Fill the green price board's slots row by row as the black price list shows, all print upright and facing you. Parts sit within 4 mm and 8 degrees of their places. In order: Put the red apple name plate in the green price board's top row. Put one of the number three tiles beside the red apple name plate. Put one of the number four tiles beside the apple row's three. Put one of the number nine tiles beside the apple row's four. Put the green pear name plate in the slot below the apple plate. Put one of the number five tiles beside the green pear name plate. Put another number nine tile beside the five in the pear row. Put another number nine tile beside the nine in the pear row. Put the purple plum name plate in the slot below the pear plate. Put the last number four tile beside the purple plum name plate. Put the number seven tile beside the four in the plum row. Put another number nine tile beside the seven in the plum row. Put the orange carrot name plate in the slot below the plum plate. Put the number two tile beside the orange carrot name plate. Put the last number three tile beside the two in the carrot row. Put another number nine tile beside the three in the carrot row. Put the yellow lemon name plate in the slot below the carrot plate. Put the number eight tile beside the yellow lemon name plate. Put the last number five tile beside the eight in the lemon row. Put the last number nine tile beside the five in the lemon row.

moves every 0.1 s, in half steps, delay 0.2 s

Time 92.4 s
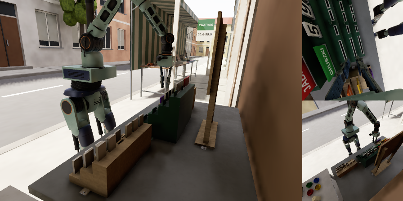C516 R525553522502600499409502541024e461421505

R506544602
R508546604
R508544604e540540552
R508542602e538542554
R506542600502498500500e533542561
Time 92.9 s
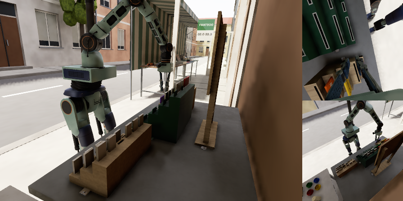C516 R527567553502600499409502541024e475432522

R506544598e529544565
R505550580500500500500e526548557
R504558552
R501556526
R502540508
